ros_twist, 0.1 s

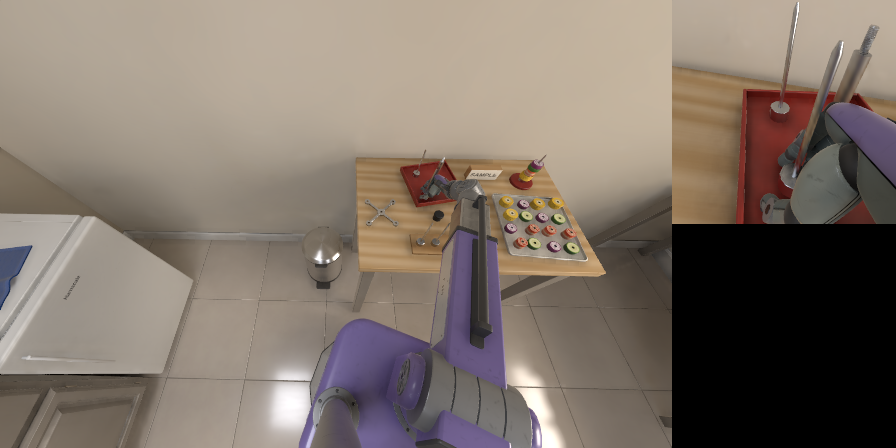R 734 95 34, -4 48 -88, 100 10 0, 15, tips 14 24 122, 15 70 123, 7 37 87, -8 32 78, -18 33 70. Base. Camera 20 196 810, 49 19 -85, 36 -93 0

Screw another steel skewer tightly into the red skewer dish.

twist: {linear: {x: 0.049, y: -0.115, z: -0.003}, angular: {x: 0.00, y: 0.00, z: 0.00}}
gripper: {position: 0.012}
thumb: {thumb_x: -0.011, thumb_y: -0.008, thumb_z: 0.001}
index: {index_x: 0.000, index_y: 0.000, index_z: 0.000}
middle: {middle_x: 0.000, middle_y: 0.000, middle_z: 0.000}
ring: {ring_x: 0.000, ring_y: 0.000, ring_z: 0.000}
little: {little_x: 0.000, little_y: 0.000, little_z: 0.000}
cmd_vel: {linear: {x: 0.000, y: 0.000}, angular: {z: 0.00}}
